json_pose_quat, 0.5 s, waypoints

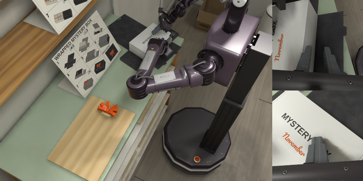R 498 -127 990, 53 38 -76, 59 -81 1, 0. L 384 -52 978, 17 -66 -73, -92 17 -37, 23. Base. Camera -48 1029 2192, 29 -49 -82, -86 -51 0
{"right": {"position": [0.498, -0.127, 0.990], "rotation": [0.105, -0.890, -0.292, -0.333], "gripper": 0.000}, "left": {"position": [0.384, -0.052, 0.978], "rotation": [0.133, 0.548, -0.752, 0.341], "gripper": 0.023}, "base": [0.000, 0.000, 0.000]}

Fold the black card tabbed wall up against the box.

{"right": {"position": [0.497, -0.128, 0.985], "rotation": [0.107, -0.894, -0.292, -0.322]}, "left": {"position": [0.410, -0.057, 0.989], "rotation": [0.118, 0.540, -0.754, 0.355]}}
